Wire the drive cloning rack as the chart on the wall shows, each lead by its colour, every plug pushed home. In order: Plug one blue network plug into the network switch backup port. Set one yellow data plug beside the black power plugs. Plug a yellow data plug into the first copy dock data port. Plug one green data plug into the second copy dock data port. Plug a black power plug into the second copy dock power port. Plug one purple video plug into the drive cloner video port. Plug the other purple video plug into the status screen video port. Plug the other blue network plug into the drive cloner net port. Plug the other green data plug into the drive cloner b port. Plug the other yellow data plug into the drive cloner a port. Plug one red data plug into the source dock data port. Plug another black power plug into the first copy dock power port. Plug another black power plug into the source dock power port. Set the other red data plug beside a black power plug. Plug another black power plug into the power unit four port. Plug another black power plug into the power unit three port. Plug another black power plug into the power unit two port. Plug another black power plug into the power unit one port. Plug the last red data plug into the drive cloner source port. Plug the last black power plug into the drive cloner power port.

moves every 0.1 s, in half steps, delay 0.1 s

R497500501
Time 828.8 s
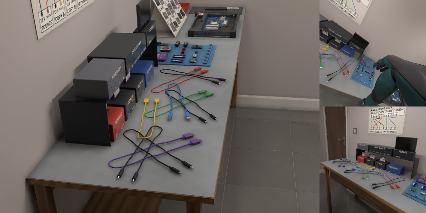C527 R586565712500600500408500539093t515490622i521603619m504605623r487605619l472601598e618526683

R497494501
R497480501e500480500
R498464499e500464500
R496456498e500456500
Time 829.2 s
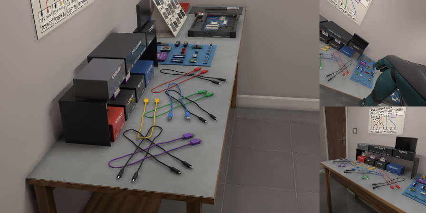C527 R586562712500600500408500539093t515490622i521603619m504605623r487605619l472601598e618525683

R496460498e500460500
R497474501e500472500
R497490501
hold
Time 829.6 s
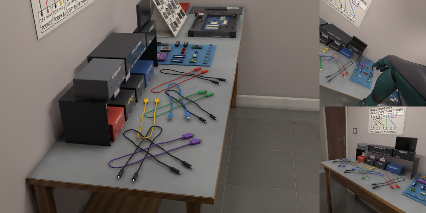C527 R586555712500600500408500539093t515490622i521603619m504605623r487605619l472601598e618516683

hold
hold
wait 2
Ri498500500m500490501r500496501
Ri497500500m500468497r500473503l501488505
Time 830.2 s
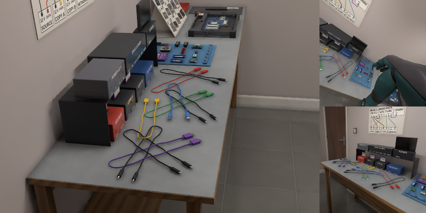C527 R586555712500600500408500539093t515490622i521603619m504605623r487605619l472601598e618516683

Ri495500500m501443480r501445491l504462505
Rm502446469r503437468l508440489
Rm501465472r504452457l509445471
Rr503478467l507467470
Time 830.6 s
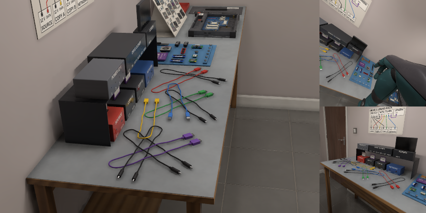C527 R586555712500600500408500539073t515490622i517603619m505553608r488554613l474566604e618516683

Rm501494492r501493484l504488478
Rm501496493r500499495l502497491
R495504497t500503500i499498501r500499497l502499495
R490512490t500506500i499495502
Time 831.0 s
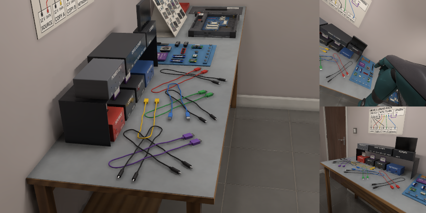C527 R586555712500600500408500539065t515490622i516603619m506537590r491532580l481533573e618516683

R481524481497500501500t500509500i499492502l501500499
R471536469495500502500t500511500i500490503
R464548458495500502500t500510498i500490499
R455560449493500501500t500512490i500491495
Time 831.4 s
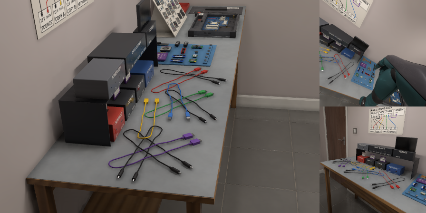C527 R584558709499600499408500540054t515497622i515597620m506536587r491531578l482532571e615521680

R451568444492500502500t500511487i500491490
R446572439492500502500t501509487i501491486
R447574438492500502500t501508491i501490488
R446576437492500502500t501509494i501490493
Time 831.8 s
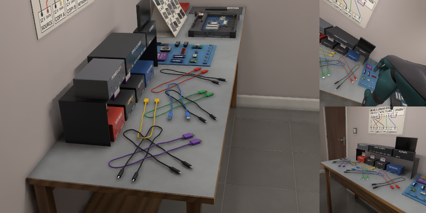C527 R573573696498600493408501540032t516513610i515583612m506536587r491531578l481532571e608533670

R446576437491500504500t501510496i501490497
R446574437491500504500t500503499i500499499
R446574437490500501500t500509498i501492497m500499498r500499497l501500498
R446576437490500501500t500501500i500498500m499500500r500500499l501500500
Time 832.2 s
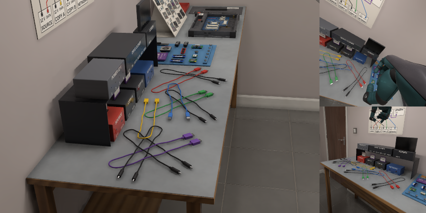C527 R562589682496599487408501540016t517523604i517572605m507536587r491531578l481532571e601548659

R447576438491500504500t500502499i500499500
R447576438491500504500t501506498i501493498m500500498r500500498l501500499
R447576438492500502500t501500500i500499501m500501501r500500501l500500501
R447574438492500502500t500502499i500496499m501500500r500500499l501500500
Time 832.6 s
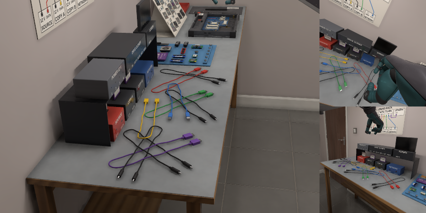C527 R551606668494598480408502539011t517526604i517570604m506536586r491531577l482532570e593562649

R447574438491500504500t500497501i499502502m500501502r500500501l500500501
R447576438491500504500t500499501
R447576438492500502500
R446574437492500502500i500501500
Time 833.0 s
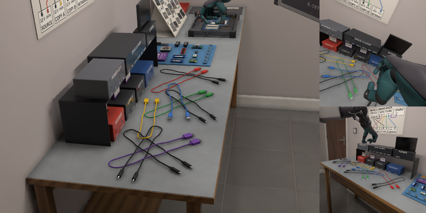C527 R542620656492596475408503539009t517527603i518567605m506536586r491531578l481532570e585577640

R446574435491500504500
R447574438491500504500
R449576439492500502500
R447576438492502502500
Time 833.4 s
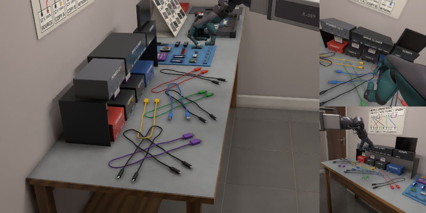C527 R529638640490594468408504539011t518527604i518569605m506537587r491531578l481532570e577591630

R447576438491502504500
R447574438493500505500
R447574438494500503500
R447576438492500502500
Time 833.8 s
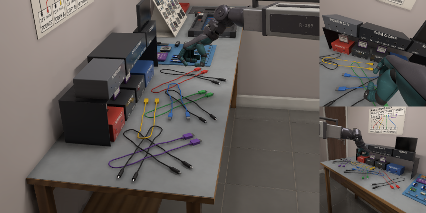C527 R518654627488592462408504539011t518527604i518569605m506537587r491531578l481532570e569605621

R446576439491500504500
R448574440491500504500
R452570445492502502500
R459564453495502502500
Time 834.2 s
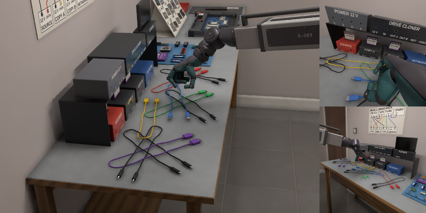C527 R507670613487589457408505538011t518527604i518569605m506537587r491531578l481532570e561619613

R471558466496500503500
R484550483
R493536496497500501500
R497518501
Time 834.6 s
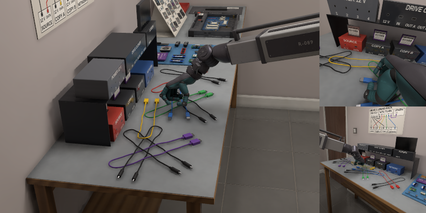C527 R501681605485588454408505538011t518527604i518569605m506537587r491531578l481532570e555630608

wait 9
R499500502
hold
hold
R491508500500502500500
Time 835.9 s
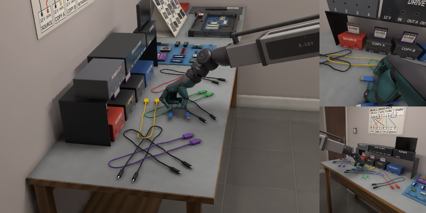C527 R501684605485587453408505538011t518527604i518569605m506537587r491531578l481532570e555632608

R486518497
R486528497502502501500
R490532497502502501500
R494528499
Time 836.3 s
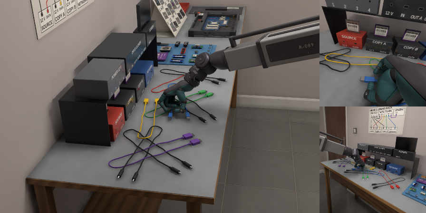C527 R499688604485587454408505540011t518527604i518569605m506537587r491531578l481532570e553635607

R497522501
R499514502
Rl501501501
hold
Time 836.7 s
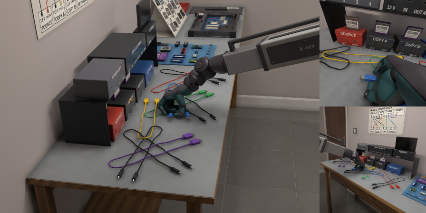C527 R498692604484588455409504540011t518527604i518569605m506537587r491531578l482532570e552639607

hold
Rt500504500i500497501
Rt500505500i500496500l500500501
hold
Ri500495500
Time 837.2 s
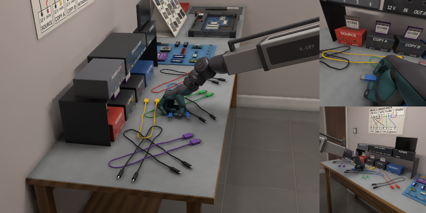C527 R498692604484588455409504540009t518528604i518568605m506537587r492531578l482532570e552639607

Rt500502500i501495500
hold
Rt500502500i501495499
Rt500502500i500495499
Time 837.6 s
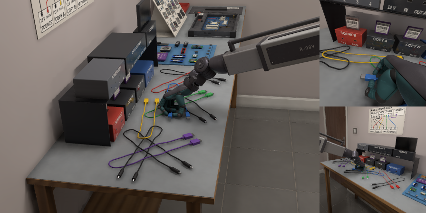C527 R498692604484588455409504540002t518532604i519562605m506537587r492531578l482532570e552639607

Rt500499500i500495499
Rt500506496i501493496m500499498r500500498l500500499
Rt501515492i503486491m500498496r500499496l501499497
Rt503522487i505482485m500498496l501499496
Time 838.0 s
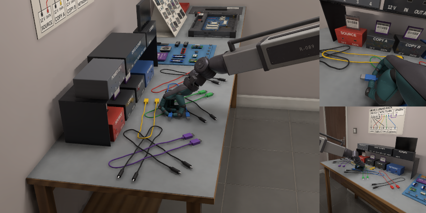C527 R498692604484588455408504540001t517532605i519559605m506537587r492531578l482532570e552639607

Ri504482487m500498496r500499496l502499496
Rm500498496r500499496l502500496
Rm500498496r500499496l501500496
R502506501t501521487m500499496r500499496l501499496
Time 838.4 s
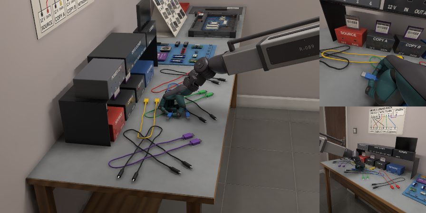C527 R498692604484588455408504540000t519534604i519557603m506534582r492530575l483531566e552639607

Ri504482487m500499496r500499496l500499496
Rm500499496r500499496l500499496
Rt501521486m500499496r500499496
Rm500499496r500499496l500500498
hold
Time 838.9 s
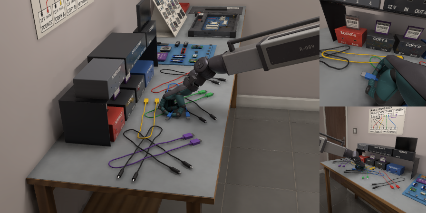C527 R498692604484588455408504540000t519535605i519557603m507532575r491530571l484530559e552639607

Rm500500497r501499496l500501498
R502498501
R502486501m500500497r501500496
R502466501497506501500m500501498r500500496
R499446502498512499500
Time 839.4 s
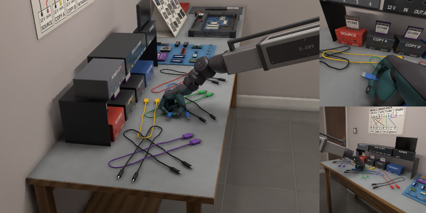C527 R498691604484588455408504540000t518535605i519558604m507532571r492529567l484531557e552638607

R500444516500520500500i504481486r500500496
R501456541500528500500
R500474568498534499500
R497490589498538499500
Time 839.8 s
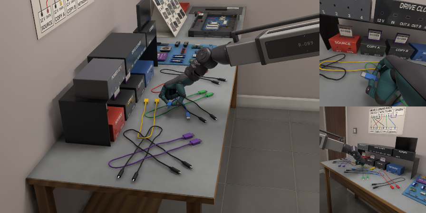C527 R498682607480588456413504550000t518535605i519558604m507533570r492529565l484531556e554629606

R498500601501540498500
R499502604501540498500
R499500604501540498500
R499500604500540500500
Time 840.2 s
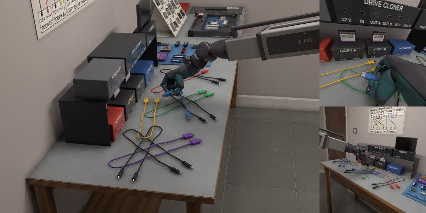C527 R497679626469587463430506571000t518535605i519558604m507533570r492529564l483531556e554628615

R499500604500540500500
R499502604501540498500
R497502603501542498500
R497502603501542498500
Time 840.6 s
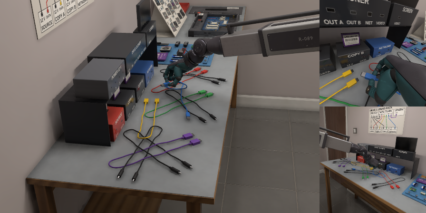C527 R497679650459587473456507590000t518535605i519557604m507533570r492529564l483531556e551628625

R499500604501540498500
R498500601503540499500
R498500601503540499500
R499502604501540498500
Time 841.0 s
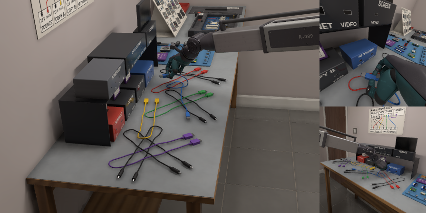C527 R496679672453587486483507598000t518535605i519557604m507533570r492529564l483531556e545628637

R498502601500540500500
R498504597500540500500
R491516572501532498500
R477532535501522498500
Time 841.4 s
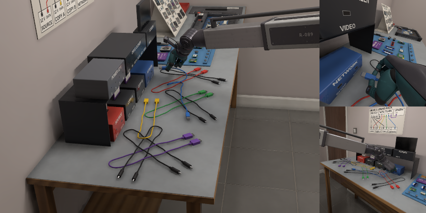C527 R496679693451587499512508599000t518535605i519557604m507533570r492529564l483531556e538629650

R468538505
R470530493
R478518490
hold
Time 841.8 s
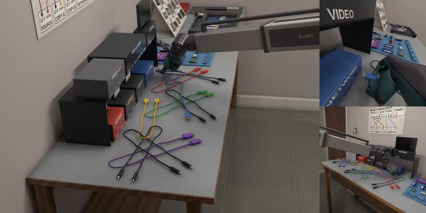C527 R491685698452587504521508597000t518535605i519557604m507533570r492529564l483531556e530634652

hold
hold
R499500502
hold
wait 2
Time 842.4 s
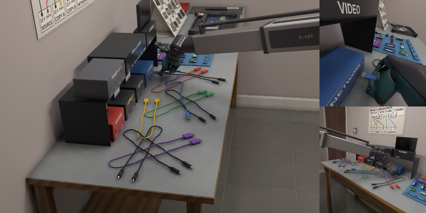C527 R489686697452587504521507597000t518535605i519557604m507533570r492529564l483531556e528635651

R497498501495504502500
R494498503489506503500
R491498504486506504500
R492500502487506502500
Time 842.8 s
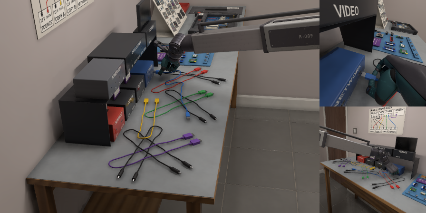C527 R488686697451587502523511597000t518535605i519557604m507533570r492529564l483531556e528634652

R492500502
R492500502
R490500501
R490500501t503521485i504482486
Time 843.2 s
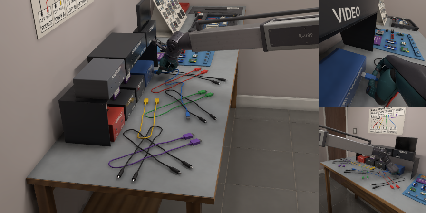C527 R486686697450586498526517595000t517535605i519557604m507533570r492529564l483531556e526633655

hold
R495500502
R496500503
hold
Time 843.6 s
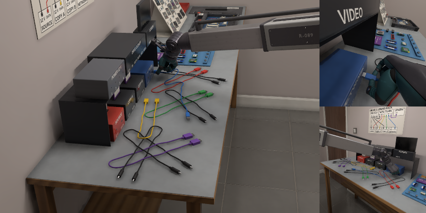C527 R486686697450586498526517595000t517535605i519558604m507533570r492529564l483531556e525633655

hold
R492500502499500502500
R486500504
R484500505499500502500
R483500502501500503500
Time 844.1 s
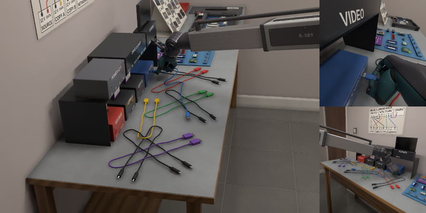C527 R485686698449586498526517595000t517535605i519558604m507533570r492529564l483531556e524633655

R480500503
R480502503501500503500
R478502502
R480502503
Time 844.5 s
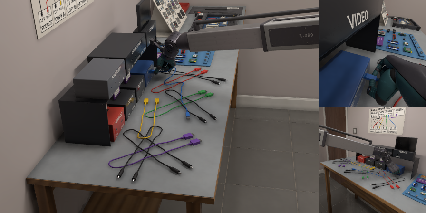C527 R483686698448585499526517595000t516535605i519558604m507533570r492529564l483531556e523634656

R480502503499500502500
hold
R493502501500500500500
R500502500
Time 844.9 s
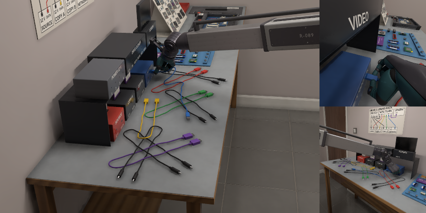C527 R482686698447585499526518595000t514536604i519558604m507533570r492529564l483531556e523634656

R501502498
R498502499
hold
hold
Rt504518488i504483488m500500501r499500500l500500502
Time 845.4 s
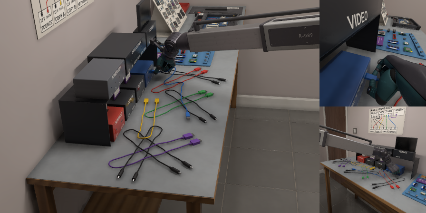C527 R483686698447585499526518595000t516536605i519558604m507533570r492529564l483531556e523634655

Rt503510495i502492495m500501507r499501504
Rt502499499i500503500m500502512r499501506l500499509
Rt501494499i499508501m500503513r499502512l499501512
Rt501493500i498508502m500503511l499501511
Rt501493500i498507501r500502506
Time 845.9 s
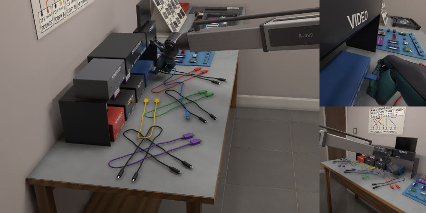C527 R483686698447585499526518595000t517534604i519561604m507534581r491530572l483530563e523634655

Rt501498500i499502500m500501503r500501503
Rl500501502
R505496498
R514486496t500501500i500499500
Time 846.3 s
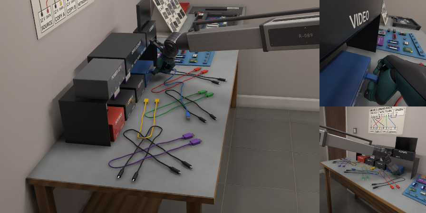C527 R482686698447585499526518595008t518529604i518567605m507536587r491531578l482532569e523634655

R526472494503500499500
R540462490505498498500
R551456486509496496500r500500499
R558458486513494493500
